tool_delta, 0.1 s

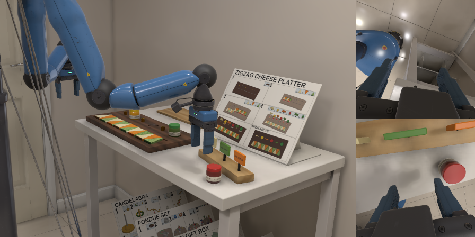R 83 433 1263, 0 100 1, 46 1 -89, 66. L -513 428 1966, 0 100 0, 68 0 73, 85. Base. Camera 520, 1 26 96, 100 -2 0

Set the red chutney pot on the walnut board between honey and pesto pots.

R500546499499500500500 L500500500 B500500500
